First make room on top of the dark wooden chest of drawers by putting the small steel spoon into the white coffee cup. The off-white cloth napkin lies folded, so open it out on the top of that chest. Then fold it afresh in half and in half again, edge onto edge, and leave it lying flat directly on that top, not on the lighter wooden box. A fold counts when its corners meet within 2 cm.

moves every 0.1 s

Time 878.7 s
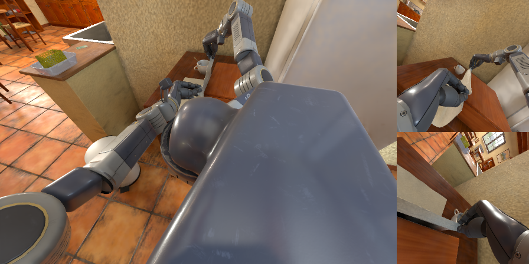C550 R514581444513594532411496546000t514539626i519554626m502549626r488547622l472548609e540563348 L497581373584525548547509412000t513458624i522450626m504448626r487453622l473451610e445556253

R481515504500500493500 L483517501494489495500
R481517504500500493500 L484517501495489495500
R482517503500500493500 L485518501495489494500
R482517503500501494500 L484519501495489494500
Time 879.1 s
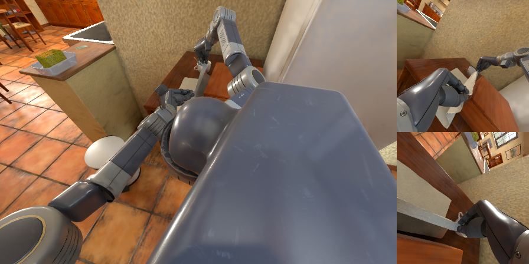C550 R506589446523592532412506546000t514539626i519554626m502549626r488547622l472548609e535565350 L489589375577522559561498421000t514459625i522450625m504448626r487453622l473451610e441567251

R482517503500501494500 L484518501495489494500
R482518504500501494500 L483518502495489494500
R482517504501501495500 L484518503496490494500
R483518504501500495500 L484517503497490494500
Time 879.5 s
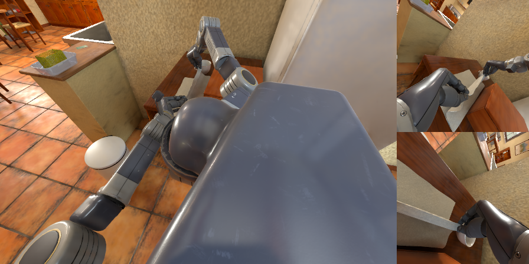C550 R498597449531590531413514548000t514540626i519554626m502549626r488547622l472548609e530567353 L482597377569521569572486432000t514459625i522451625m504448626r487453622l473451610e444581249

R483518503500500494500e485502505 L484516502497490495500
R482517503500500495500e484500506 L485516502496491495500e510507502
R483514503501500495500 L486514502497492495500e509502503
R485514503501500496500 L489510502498493495500
